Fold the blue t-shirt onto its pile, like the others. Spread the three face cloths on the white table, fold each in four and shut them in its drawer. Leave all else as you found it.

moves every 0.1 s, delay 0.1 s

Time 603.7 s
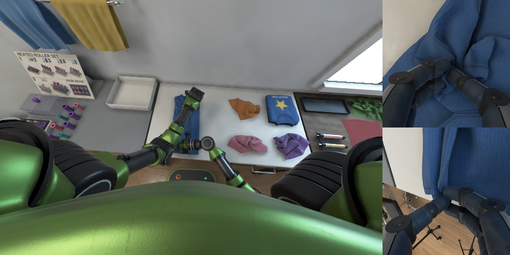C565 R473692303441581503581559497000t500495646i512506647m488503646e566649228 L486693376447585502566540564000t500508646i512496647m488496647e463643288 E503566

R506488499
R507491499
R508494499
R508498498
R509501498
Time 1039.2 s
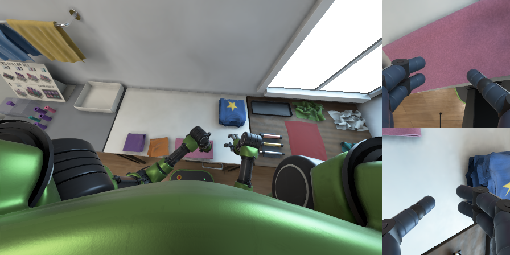C565 R563697319492580559505441581026t500478646i512521647m488521647e545646216 L511703310478596519584528454051t500535646i512466646m488466647e442652252 E503566

R518498515 L530513502496481493500
R518498515500501499500 L529513501496481493500
R517499514 L528513501496483493500
R515499513 L525512500496485494500
R513499510500500499500 L521511499497487495500
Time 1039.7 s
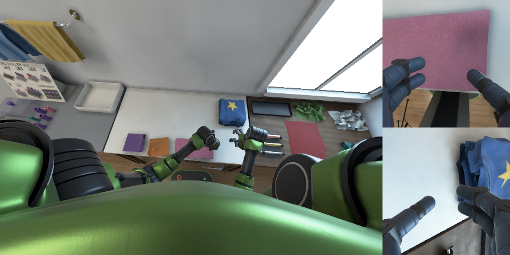C565 R572696326494580559505441581026t500478646i512521647m488521647e546649226 L525709311484598506596517480051t500535646i512466646m488466647e448652257 E503566

R511499509 L517509499498489495500
R508499506 L513507499499492496500
R505499504 L509505499499494497500
R503499502 L505502499
hold
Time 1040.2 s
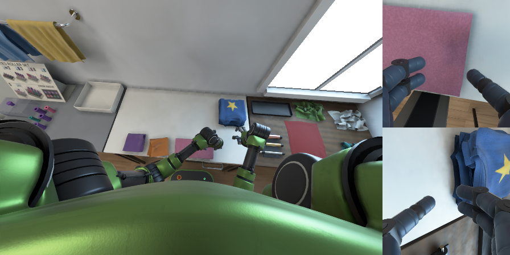C565 R576696329494581559505441581026t500478646i512521647m488521647e547650232 L532713310489599501599511494051t500535646i512466646m488466647e452651259 E503566

hold
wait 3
R498499498
L499499498
hold
R499498498
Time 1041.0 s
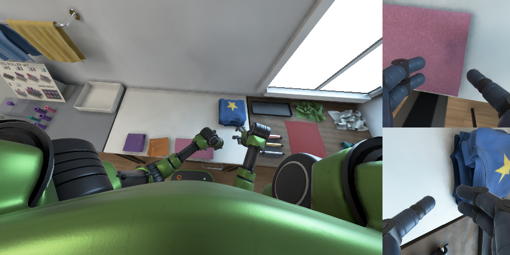C565 R576696329494581559505441581026t500478646i512521647m488521647e547650232 L532713310489599501599511494051t500535646i512466646m488466647e452651259 E503566

hold
hold
hold
L499502499
L499505499
L499509499
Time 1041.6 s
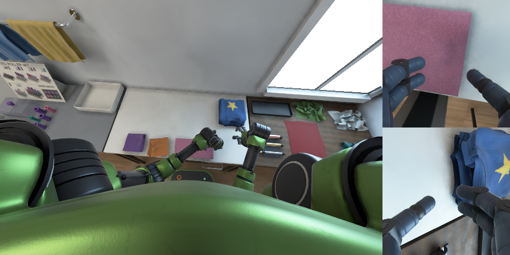C565 R576696329494581559505441581026t500478646i512521647m488521647e547650232 L532714310489599501599511494051t500535646i512466646m488466647e451651259 E503566

L499512499
L500513499
L500513499
L500513499
L500513499
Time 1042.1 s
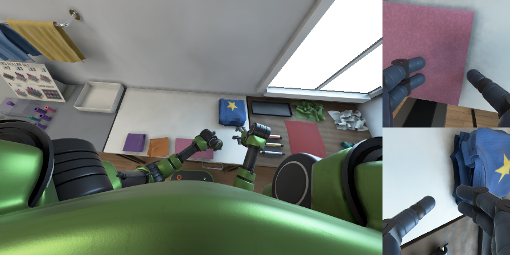C565 R576696329494581559505441581026t500478646i512521647m488521647e547650232 L532719310489599501599511494051t500535646i512466646m488466647e452651259 E503566

L500511499
L500508499
L499505499
Lt500501500
Lt500502500
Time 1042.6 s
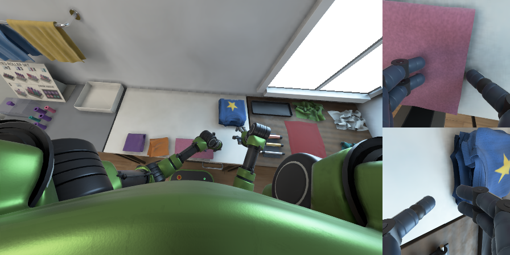C565 R576696329494581559505441581026t500478646i512521647m488521647e547650232 L533723310490599501599510494050t500534645i512466646m488466647e453651260 E503566

hold
hold
Lt500496500i500505500m500505500
L499503499500499502500
Lm500505500
L498503499500500503500t500496500i500505500m500505500
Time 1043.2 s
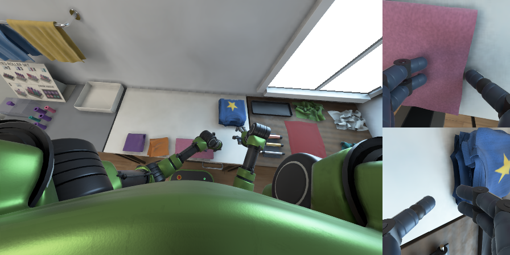C565 R576696329494581559505441581026t500478646i512521647m488521647e547650232 L533723310490599501599510494046t500532645i512469646m488469647e453651260 E503566

L497503499500500503500t500496501i500505500m500505500
L497503499500500503500i500505500m500505500
L497503499500500503500t500496500i500505500m500505500
L497503499500500504500t500495500i500505500m500505500
L497503498500500504500t500495500i500505500m500505500
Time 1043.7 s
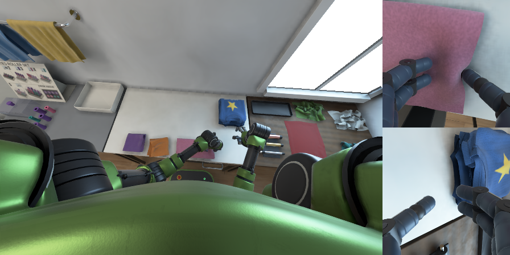C565 R576696329494581559505441581026t500478646i512521647m488521647e547650232 L533723310487599501599513494036t500528645i512475647m488475647e454651261 E503566

L498503498500500504500t500496500i500505500m500506500
L498503498500500504500t500496500i500505500m500506500
L498503499500500504500t500496501i500505500m500506500
L497503499500500505500i500505500m500506500
L497503498500500506500t500496501i500505500m500506500
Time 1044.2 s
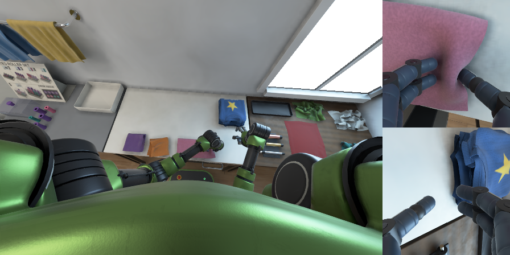C565 R576696329494581559505441581026t500478646i512521647m488521647e547650232 L533723310482598501598518494024t500522645i512481647m488481647e456651262 E503566

L497504498500500506500t500495500i500506500m500507499
L498504498500500507500t500495500i500506500m500507499
L498504498500500508500t500495500i500506499m500507499
L498504499501500509500t500496500i500507499m500506499
Lt500496500i500507499m500506499
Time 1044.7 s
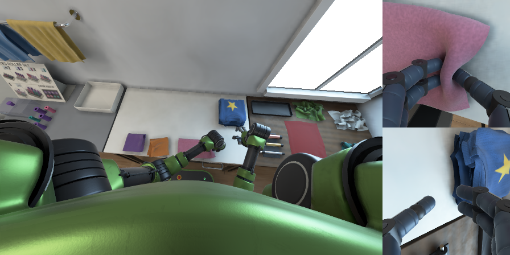C565 R576696329494581559505441581026t500478646i512521647m488521647e547650232 L533723310473596501596527495010t500515645i512487647m488489647e459650264 E503566

L497503499500500504500t500497501m500506500
Lt500501500i500507499m500507499
Lt500502500i500507499m500508499
Lt500502500i500507499m500506498
Li500508499m500503499
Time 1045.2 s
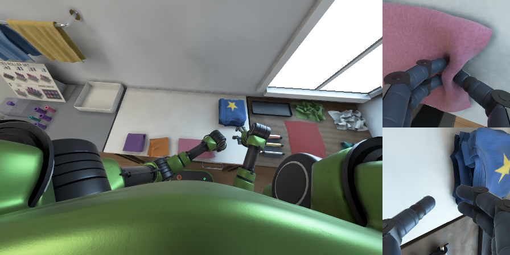C565 R576696329494581559505441581026t500478646i512521647m488521647e547650232 L533723310469595502595531495006t500515645i512492648m488492648e462649265 E503566

Li500504498m500505498
Lt500491497i500510495m500512495
Lt500482492i500517491m500519491
Lt500477488i500522488m500523488
Li500521489
hold
Lt500482491
hold
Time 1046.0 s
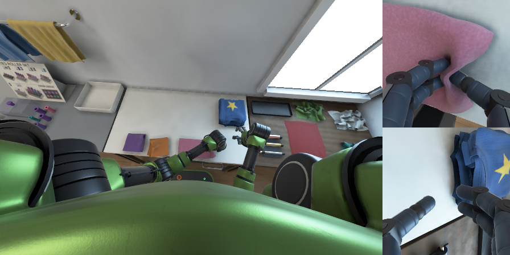C565 R576696329494581559505441581026t500478646i512521647m488521647e547650232 L533723310469595502595531495000t500510642i512494647m488495647e462649265 E503566

hold
L497501498500500499500
L496499498500500498500
L496497498500500497500
L495494499500500496500
L495490499500500495500
L495487499500500494500
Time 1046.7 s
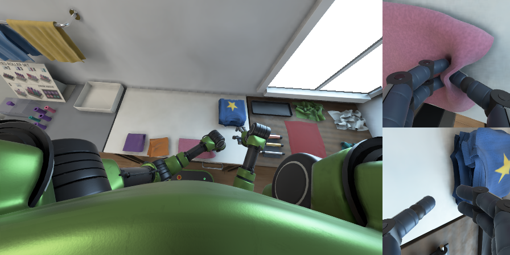C565 R576696329494581559505441581026t500478646i512521647m488521647e547650232 L532722310472596502596528494000t500510642i512495647m488495647e459650263 E503566

L493487499499500494500
L493486500499500493500
L491486500499500492500
L490486500500500490500
L488487499500500490500
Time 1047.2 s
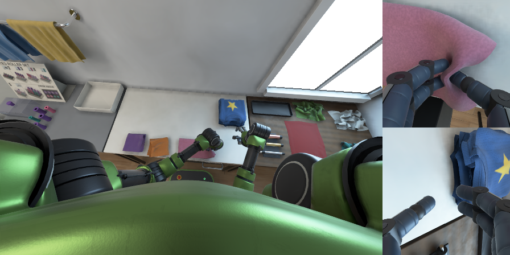C565 R576696329494581559505441581026t500478646i512521647m488521647e547650232 L530716310482598501598518494000t500511643i512495647m488495647e453651260 E503566

L488488499500500491500
L492492500500500494500
L496496500500500497500
hold
hold
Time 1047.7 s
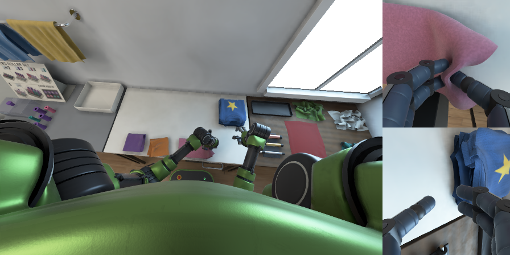C565 R576696329494581559505441581026t500478646i512521647m488521647e547650232 L526711311494600501600506494000t500511643i512495647m488495647e446652255 E503566

hold
L498499499500500499500
L495497499500500497500
L492495499500500495500
L489494499499500493500
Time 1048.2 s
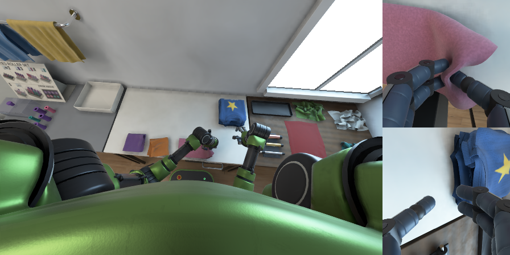C565 R576696329494581559505441581026t500478646i512521647m488521647e547650232 L526711311495600500600505494000t500511643i512495647m488495647e445652255 E503566

L486492500499500491500
L484492500499500490500
L482492500500500488500
L480493500500500487500
L478494500499500486500
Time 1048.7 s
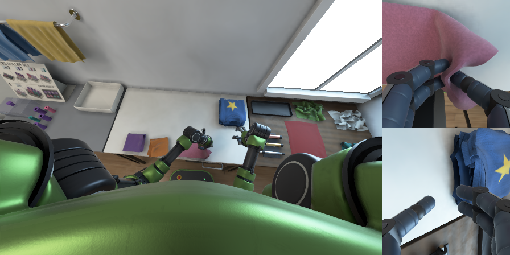C565 R576696329494581559505441581026t500478646i512521647m488521647e547650232 L520708311509600499599490494000t500511643i512495647m488495647e439652248 E503566

L478495500499500486500t500481490
L479496500499500487500
L479497500499500487500
L479498501499500487500
L479499500499500486500
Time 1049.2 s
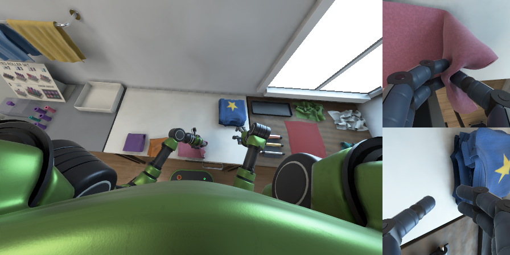C565 R576696329494581559505441581026t500478646i512521647m488521647e547650232 L511706311531595498595469494000t500511643i512495647m488496647e435650238 E503566

L479501501500500486500
L479502501500500486500
L478504500499500487500
L478506500499500487500
L479507500499500487500
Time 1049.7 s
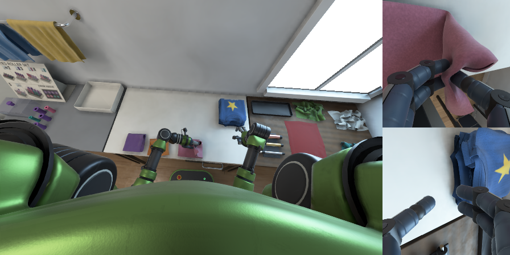C565 R576696329494581559505441581026t500478646i512521647m488521647e547650232 L502706312551586497586449495000t500511643i512496646m488496646e439650232 E503566

L479508501499500487500
L479509501499500487500
L478511501499500487500
L480513501499500487500
L482513501499500488500
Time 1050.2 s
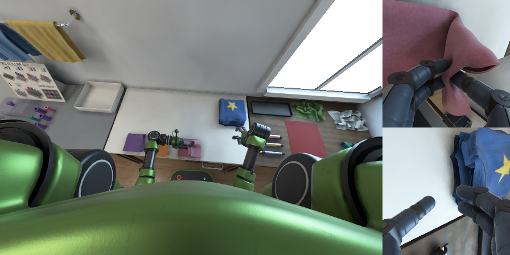C565 R576696329494581559505441581026t500478646i512521647m488521647e547650232 L492710312568573496573432496000t500512643i512496646m488496646e444650235 E503566

L485512500499500490500
L488510500500500492500
R500500499 L491508499500500494500
L494506499500500496500
L497503499
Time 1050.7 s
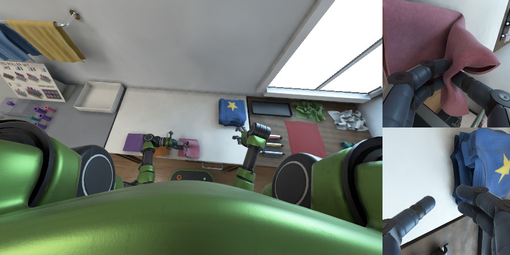C565 R576696329494581559505441581026t500478646i512521647m488521647e547650232 L486714313579562496561421496000t500512643i512496646m488496646e445651242 E503566

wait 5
L500500499
hold
hold
L498500500500500499500
L496500500
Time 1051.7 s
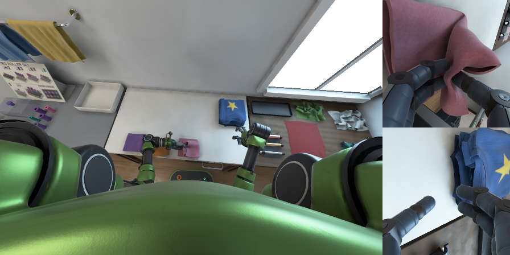C565 R576696329494581559505441581026t500478646i512521647m488521647e547650232 L485715313580560495560420497000t500512643i512496646m488496646e445651244 E503566

L494500501500500499500
L493500501500500499500
L493499501
L494499500500500499500
hold
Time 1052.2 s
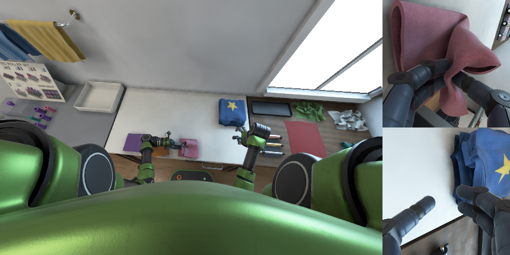C565 R576696329494581559505441581026t500478646i512521647m488521647e547650232 L482715313581559495559419497000t500512643i512496646m488496646e445652245 E503566

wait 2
L500499499i500518490m500518490
L500498499t500489494i500509494m500509494
L500497499t500504500i500491499m500490499
L500497499t500515502i500481500m500478500
L501497499t500518503i500477501m500477501
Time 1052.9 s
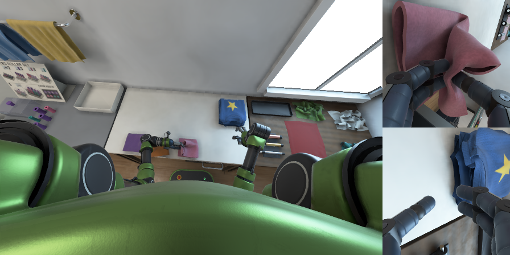C565 R576696329494581559505441581026t500478646i512521647m488521647e547650232 L482715314581559495559419497001t500512642i512494646m488494645e445652246 E503566

L501497499
L501497499t500506501i500492501m500493501
L501496499t500501500i500498500
L501496499
L500496499
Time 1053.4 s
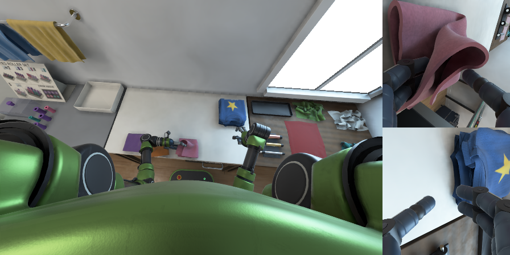C565 R576696329494581559505441581026t500478646i512521647m488521647e547650232 L482714313581559495559419497039t500529645i512473647m488472647e446652245 E503566

L500497499
L500497500
hold
hold
hold
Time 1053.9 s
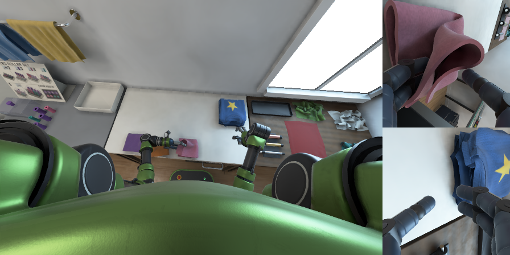C565 R576696329494581559505441581026t500478646i512521647m488521647e547650232 L482712314581559495559419497039t500528645i512473647m488472647e446651244 E503566

hold
L497499499500500501500
L494499499500500502500
L490498499500500504500
L488497500500500506500
L486495500501500507500
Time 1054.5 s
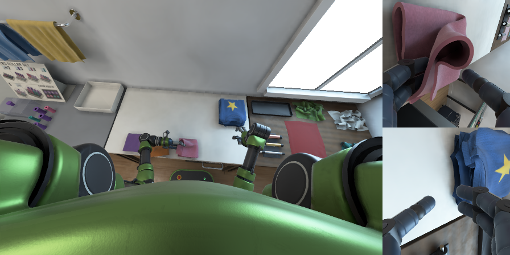C565 R576696329494581559505441581026t500478646i512521647m488521647e547650232 L480712314579561495561421497039t500528645i512473647m488472647e446651244 E503566

L486493500501500507500
L487492500501500507500
L489491499501501508500
L490488500502502509500
L491485500503503510500
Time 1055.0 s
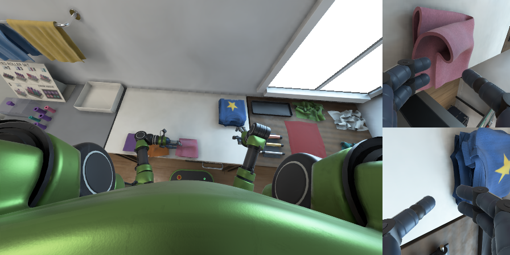C565 R576696329494581559505441581026t500478646i512521647m488521647e547650232 L474709314571570496570429495039t500528645i512473647m488472647e447651241 E503566

L493482500504504510500
L495481499504504509500
L496483499503503507500
L497486499502502505500
L499492499501502503500
